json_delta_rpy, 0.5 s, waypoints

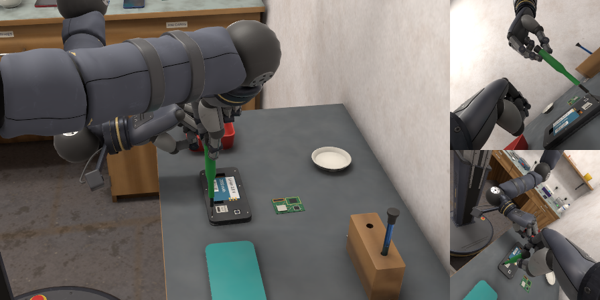R 438 -162 1023, 2 6 -100, -43 90 4, 2, tips 17 35 124, 17 59 125, 6 45 63, -10 43 56, -22 42 50. L 429 -49 963, 84 25 -49, -51 3 -86, 0, tips 21 -44 80, 18 -48 125, 6 -43 74, -10 -40 67, -22 -39 60. Base. Camera 509 -868 1489, -6 83 -56, 100 7 -1

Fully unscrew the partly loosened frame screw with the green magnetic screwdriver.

{"right": {"position": {"x": -0.4, "y": 1.1, "z": -3.2}, "rotation": {"roll": -0.3, "pitch": -0.2, "yaw": 34.5}, "grip": 0.00, "thumb": {"thumb_x": 2.6, "thumb_y": 21.8, "thumb_z": -8.8}, "index": {"index_x": 2.2, "index_y": -22.1, "index_z": -9.4}, "middle": {"middle_x": 0.0, "middle_y": 0.1, "middle_z": 0.0}, "ring": {"ring_x": -0.3, "ring_y": -0.6, "ring_z": -0.2}, "little": {"little_x": 0.4, "little_y": 0.0, "little_z": 0.0}}, "left": {"position": {"x": 0.9, "y": -0.2, "z": -0.4}, "rotation": {"roll": -0.1, "pitch": 0.7, "yaw": -0.1}, "thumb": {"thumb_x": 0.1, "thumb_y": 0.3, "thumb_z": -0.5}, "index": {"index_x": -0.4, "index_y": 0.3, "index_z": -0.3}, "middle": {"middle_x": 0.0, "middle_y": 0.2, "middle_z": 0.5}, "ring": {"ring_x": 0.0, "ring_y": 0.0, "ring_z": -0.1}, "little": {"little_x": 0.3, "little_y": -0.2, "little_z": 0.1}}, "base": {"forward": 0.7, "left": 0.0, "turn_left": 0.0}}
